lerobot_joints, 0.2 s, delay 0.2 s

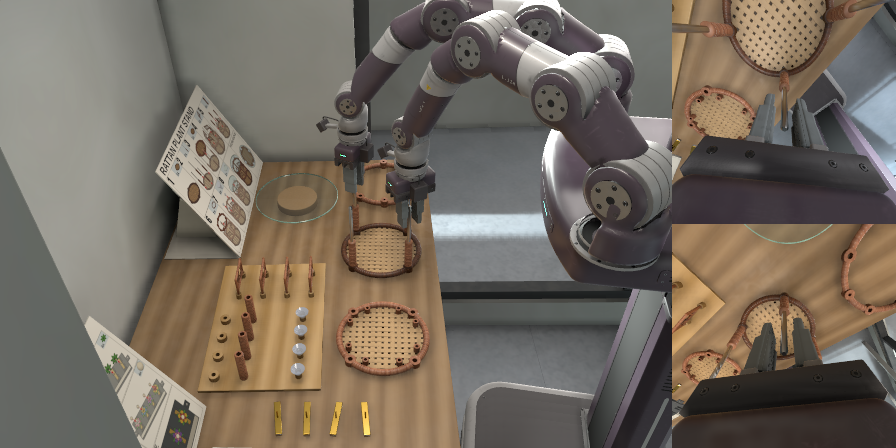R joints 1 58 16 69 0 37 -165, 551 -197 159, 0 0 -100, -28 -96 0, 25. L joints -38 50 19 83 0 28 164, 406 -85 159, 0 0 -100, -82 -58 0, 25. Torso joints 817. Base. Camera 302 963 1010, 19 -75 -63, -98 -21 -5
{"right_j1.pos": 1.0, "right_j2.pos": 57.6, "right_j3.pos": 15.8, "right_j4.pos": 69.1, "right_j5.pos": 0.3, "right_j6.pos": 37.3, "right_j7.pos": -164.7, "right_grip.pos": 27, "left_j1.pos": -38.5, "left_j2.pos": 49.7, "left_j3.pos": 19.4, "left_j4.pos": 83.0, "left_j5.pos": -0.1, "left_j6.pos": 27.9, "left_j7.pos": 163.9, "left_grip.pos": 27, "t1.pos": 816.9, "forward.pos": 0.0, "left.pos": 0.0, "turn_left.pos": 0.0}

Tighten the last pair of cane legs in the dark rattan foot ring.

{"right_j1.pos": 1.0, "right_j2.pos": 60.3, "right_j3.pos": 16.1, "right_j4.pos": 67.5, "right_j5.pos": 0.3, "right_j6.pos": 35.7, "right_j7.pos": -164.7, "right_grip.pos": 27, "left_j1.pos": -38.4, "left_j2.pos": 52.5, "left_j3.pos": 20.1, "left_j4.pos": 81.3, "left_j5.pos": -0.1, "left_j6.pos": 25.9, "left_j7.pos": 163.9, "left_grip.pos": 27, "t1.pos": 816.9, "forward.pos": 0.0, "left.pos": 0.0, "turn_left.pos": 0.0}
